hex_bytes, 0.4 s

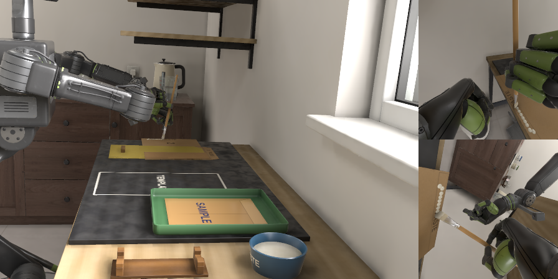R -131 271 1730, 87 24 42, -45 6 89, 0, tips 16 36 106, 19 54 108, 6 45 63, -11 43 56, -22 42 51. L -165 370 1781, 10 82 -56, -98 -1 -18, 0, tips 21 -44 80, 17 -47 124, 6 -44 74, -10 -40 66, -22 -39 60. Base. Camera 413, 1 22 97, 100 -6 0

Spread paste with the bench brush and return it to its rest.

7A076B9BB8717ED820FFC8008008008017FF7F3800800800800800800800800800800800800800800800FFF800800800800800800800800800800800800800800800800800800
